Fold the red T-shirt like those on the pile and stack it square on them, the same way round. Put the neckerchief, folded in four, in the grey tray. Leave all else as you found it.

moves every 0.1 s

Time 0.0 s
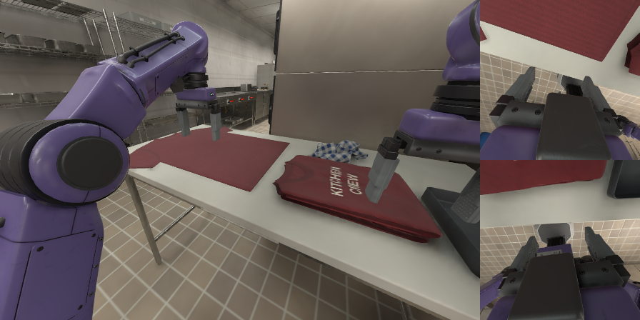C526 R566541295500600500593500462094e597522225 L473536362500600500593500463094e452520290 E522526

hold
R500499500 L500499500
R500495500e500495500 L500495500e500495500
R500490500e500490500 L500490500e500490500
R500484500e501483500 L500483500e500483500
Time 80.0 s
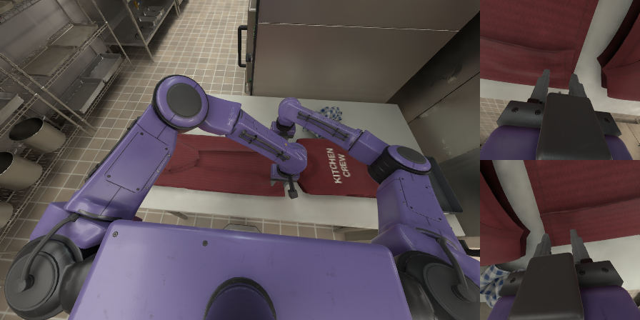C562 R546659355501600500400501508041e600590292 L542658306501600500600499492041e473554307 E505562

hold
hold
R500504500 L499504501
R500510500 L499510500e497513504
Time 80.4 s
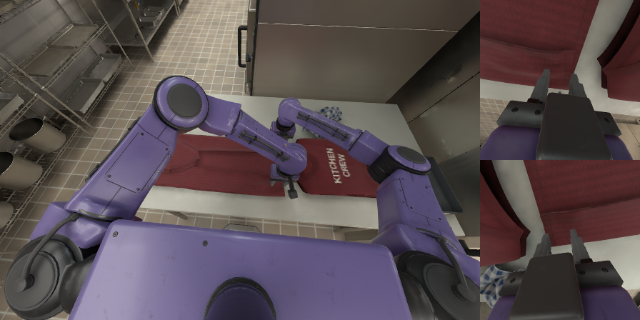C562 R546659355501600500400501508041e600590292 L541659306501600500600500492041e473555307 E505562

R501515499 L499515500e498520505
R501518499500500501500 L499518500e498522505
R500515499 L500514500e499517503
L500508500e499510502
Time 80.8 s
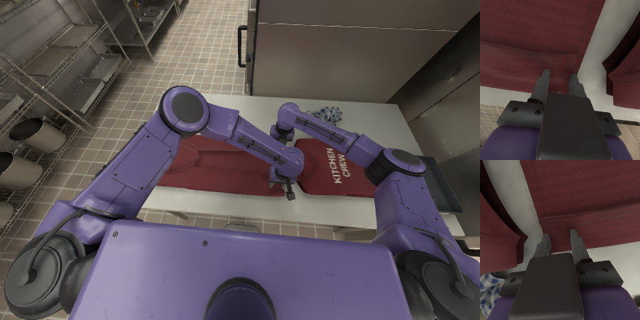C562 R547664354500600500400500508041e599592291 L541664306500600500600500492041e472561309 E505562

R499502499501500500500
hold
hold
hold
R501501500 L500501500
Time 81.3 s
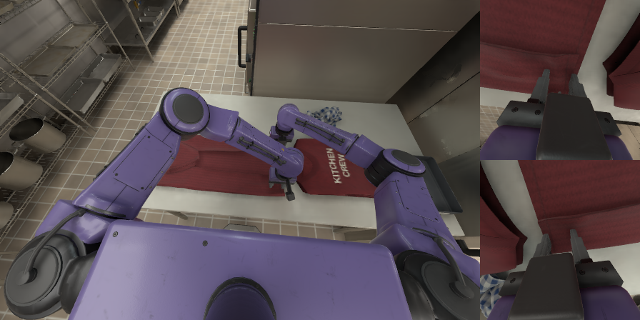C562 R546665354500600501400500508041e599593291 L541665306500600500600500492041e472562309 E505562

R500502500 L500502500
R500502500 L500503500
L500504500
R500501500 L499504500
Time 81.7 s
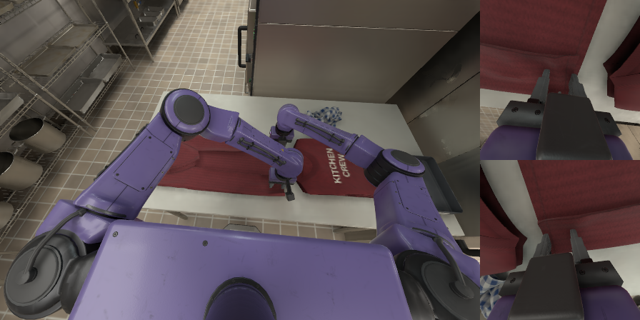C562 R547666354500600501400500508041e599593291 L541666306501600500600500492041e472563309 E505562

R500502500 L499504500
R500503500
L500503500500500501500
R500502500
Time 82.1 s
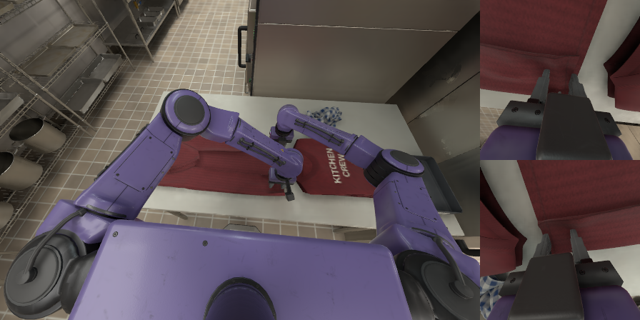C562 R547666355500600501400500508041e599593291 L541666307500600500600500492041e472563309 E505562

R500502500
hold
R500503500
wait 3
R500503500499500500497 L499503500500500500497
R499503500 L499503500500500500496
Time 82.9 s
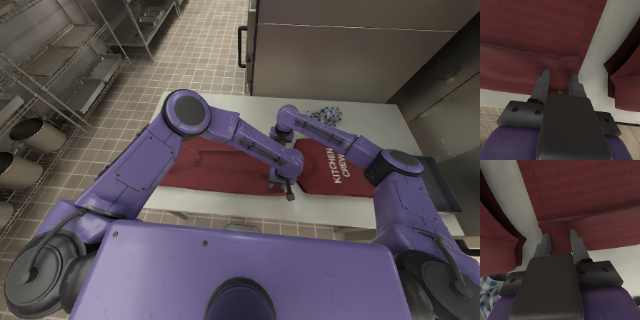C562 R547666355500600501400500508041e599593292 L541666307500600500600500492041e473563309 E505562

R499502500500500500497 L498503500
R499503501 L498503500500500500497
R499503501500500501497 L497503500
R498503501 L497503501500500501497
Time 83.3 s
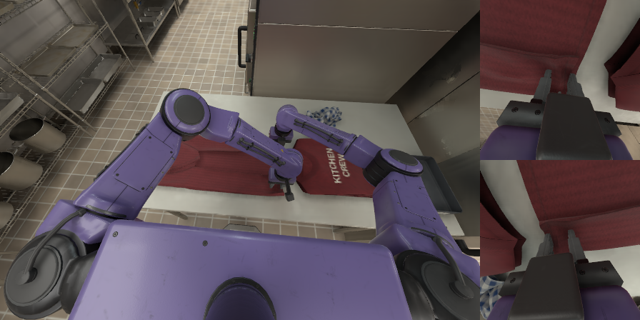C562 R546666355501600501400500508032e599593292 L541666307501600501600499492034e472563309 E505562

R498503500499500501497
R498503500 L497503501499500501497
R498503501500500500497
R498503501 L497504501499500500497
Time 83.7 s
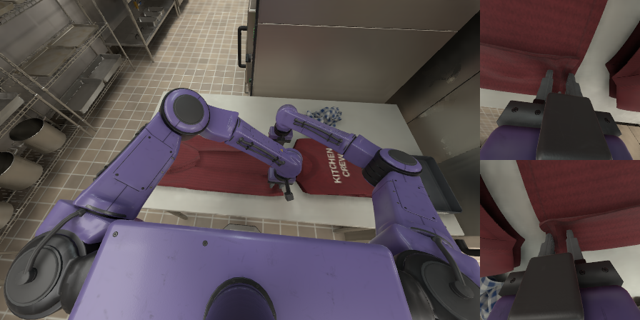C562 R545666355500600500400500508027e598593292 L540666307500600500600500492029e472563309 E505562

R498503501500500500497 L497504501
L497503501500500500497
R498503501500500500497 L497503501
L497504501500500501497
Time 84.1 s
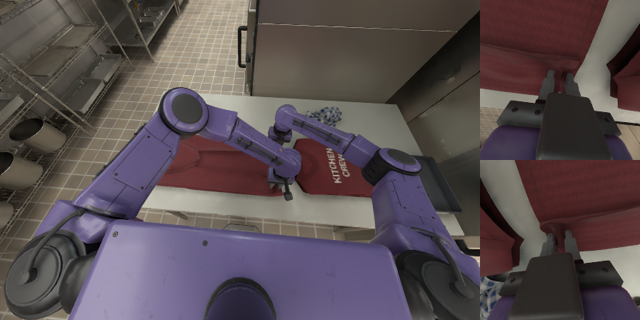C562 R545666355500600501400500508022e598593292 L540666307501600500600499491024e471562310 E505562

R498503500500500500497 L497504501
R498504500 L497503501500500501497
R498503501499500501497 L497503501
R498503501 L497504501500500500497
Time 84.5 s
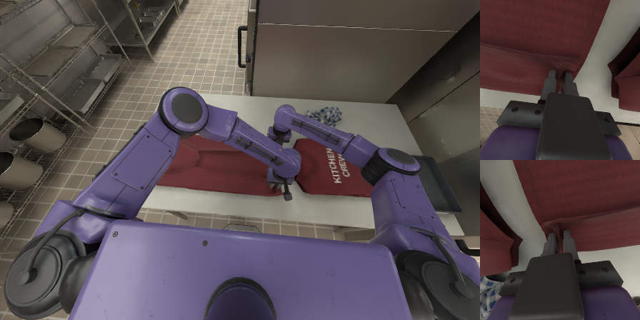C562 R544667355500600501400500508017e597593293 L539666307500600500600500491019e471562310 E505562

R498503501500500501497 L497504501
R498503501500500500500 L497504501500500500497
R498503501500500500497 L496503501
R497503501 L496504501500500501497
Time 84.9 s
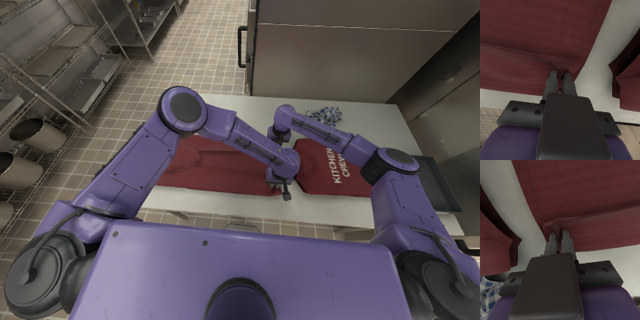C562 R544667355500600500400500508012e597593293 L539666307500600501600500491015e471562310 E505562

R497503501500500500497
L497504501500500500497
R498503500500500500497 L497503501
R498503500 L497504501499500500497
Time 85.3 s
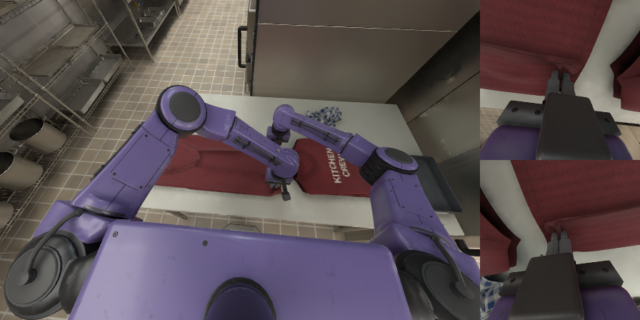C562 R543667355500600501400500508006e596593293 L538666307501600501600499492009e470561310 E505562

L497504501
R498504501 L497503501
hold
R499503501500501501508
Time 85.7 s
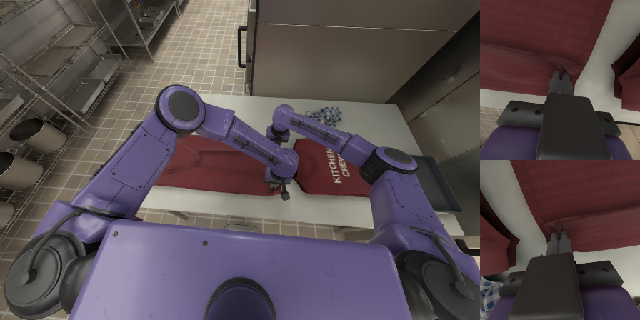C562 R543667355500600501400500508006e596593293 L537666307501600500600499491005e470561310 E505562

hold
hold
R499503500499500500500 L499504501
hold
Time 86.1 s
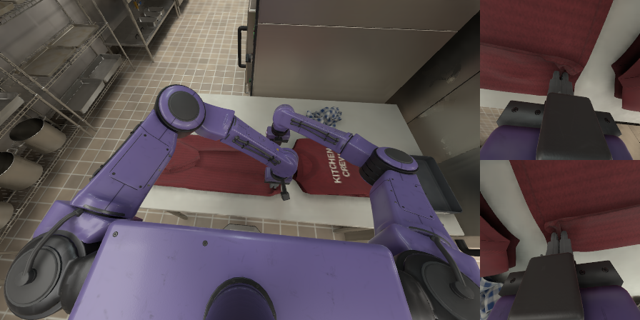C562 R543667355500600501400500508006e596593293 L537666307501600500600499491005e470561310 E505562

hold
R500503501500500500500
hold
hold
R500503501500500500540 L499503501500500501540
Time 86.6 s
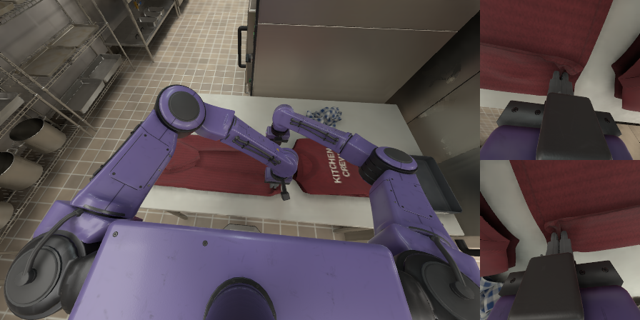C562 R543667355500600501400500508006e596593293 L537666307500600500600500491005e470561310 E505562

R502503500 L501503501500500501540
R504502500 L502503501500500500539
R506502500 L504503501500500500500
R506503500 L505503500
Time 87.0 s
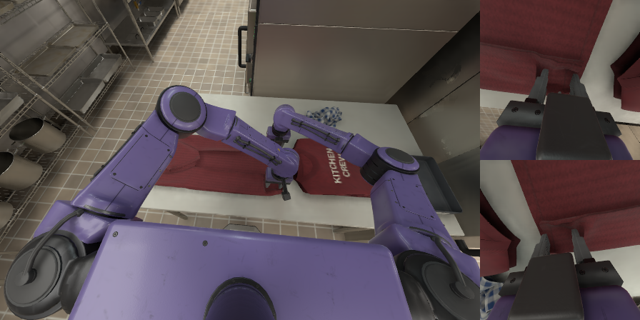C562 R544666355500600501400500508046e597593293 L538666307500600500600500491046e471562310 E505562

R506503500 L506502500
R507502500 L506502500
R507502500 L506502500
R507502501 L506502500
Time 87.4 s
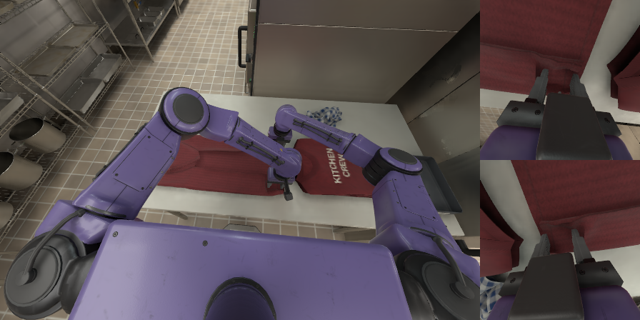C562 R545666355500600501400500508046e598593292 L540666307500600500600500491046e472562309 E505562

R507503501 L506502500
R507502501 L505502499
hold
L502503500
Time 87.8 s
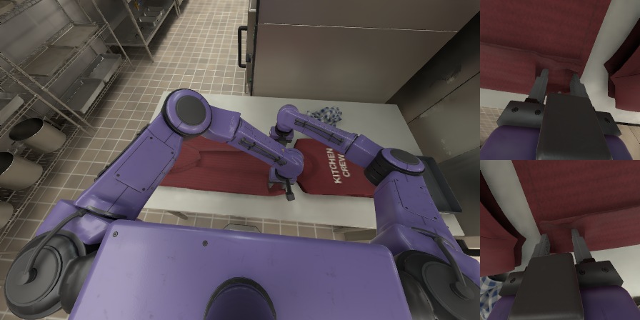C562 R547666355500600501400500508046e599592292 L541666307500600500600500491046e473562309 E505562

R502502500
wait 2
R502501500 L501502500
R502496501 L501497500
R503491501 L502492499
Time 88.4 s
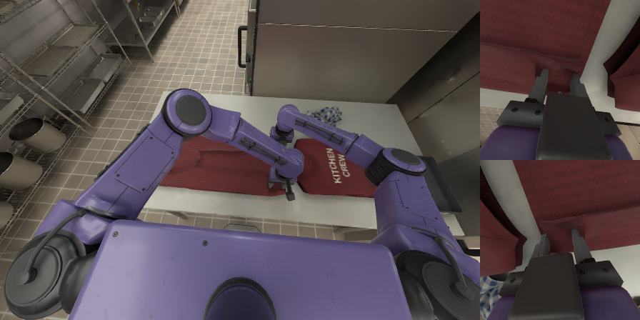C562 R547666355500600500400500508046e599592292 L542666306500600500600500491046e473562308 E505562

R504488503499500501500 L504489497500500501500e498496500
R504487504499500502500 L505488494500500502500e502499499
R506491507500501504500 L506491489500500504500e504505498
R508494510501501504500 L506495486500500505500e508510497
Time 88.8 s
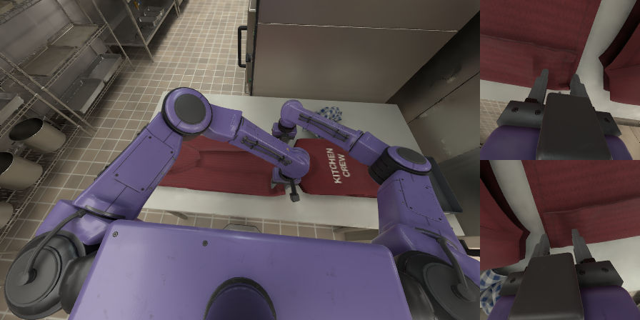C562 R549662356497600500400497509046e601590292 L543662304497600500600503491046e474561308 E505562

R509498511501500504500 L506498485500499505500e508512497
R507499510500500504500 L505499487e506510498
R504501507 L503500492500500502500e505506498
Le502503499
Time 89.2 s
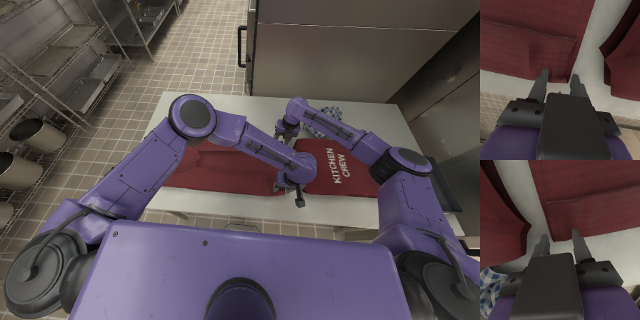C562 R551662359493600500401493509046e601591291 L545662300493600500599507492046e476565307 E505562

hold
hold
hold
R501503499 L501503501e499506501
R502507498 L503507502501500500500e501511500
